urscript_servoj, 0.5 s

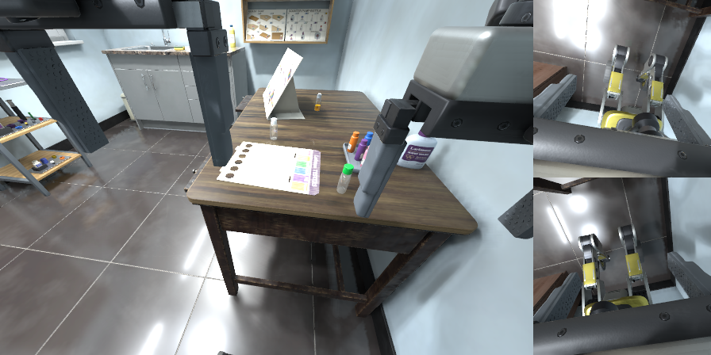R joints 106 31 -57 122 -53 115 -77, 257 -110 252, 0 0 -100, 0 -100 0, 110. L joints 150 42 -98 117 -35 99 -103, 246 133 299, 0 0 -100, 0 -100 0, 110. Torso joints 239. Base. Camera 125 15 374, 77 14 -63, 18 -98 0
servoj([1.8537, 0.5454, -0.9901, 2.1234, -0.9273, 2.0101, -1.3397]) # right
rq_move(0) # right
servoj([2.6233, 0.7272, -1.7071, 2.0395, -0.6152, 1.7253, -1.8035]) # left
rq_move(0) # left
set_torso([0.239])
set_base([0.000, 0.000, 0.0000])

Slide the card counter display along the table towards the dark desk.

servoj([1.8557, 0.5438, -0.9892, 2.1242, -0.9256, 2.0092, -1.3368]) # right
servoj([2.6269, 0.7283, -1.7044, 2.0420, -0.6109, 1.7268, -1.8004]) # left
set_base([0.114, 0.009, 0.1614])
